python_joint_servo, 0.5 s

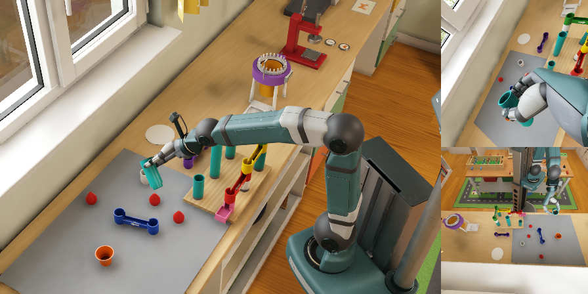R joints 52 1 116 24 110, 419 -410 367, 85 -17 -49, -49 -59 -64, 32, tips 15 20 124, 21 67 125, 4 67 126. Torso joints 582. Base. Camera 854 676 1573, -37 -61 -70, -88 48 5
arm.servo_j([0.900, 0.024, 2.024, 0.417, 1.928])
arm.gripper.move(0.032)
arm.move_thumb(0.015, 0.020, 0.124)
arm.move_index(0.021, 0.067, 0.125)
arm.move_middle(0.004, 0.067, 0.126)
torso.move(0.582)
base.move(0.000, 0.000, 0.000)

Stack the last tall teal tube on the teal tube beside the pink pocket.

arm.servo_j([1.088, 0.053, 2.394, -0.319, 1.784])
arm.gripper.move(0.017)
arm.move_thumb(0.016, 0.041, 0.119)
arm.move_index(0.021, 0.054, 0.121)
arm.move_middle(0.005, 0.059, 0.124)
